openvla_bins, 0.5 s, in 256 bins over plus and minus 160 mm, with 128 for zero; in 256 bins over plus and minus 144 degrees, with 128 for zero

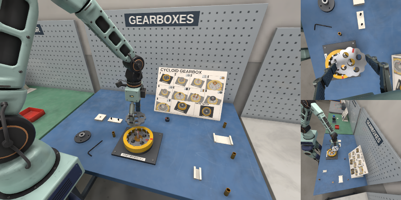R -76 85 700, -3 83 56, 15 -55 82, 105. Base. Camera 584, -3 -84 -54

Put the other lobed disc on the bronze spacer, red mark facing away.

135 155 96 128 116 120 176 128 128 128
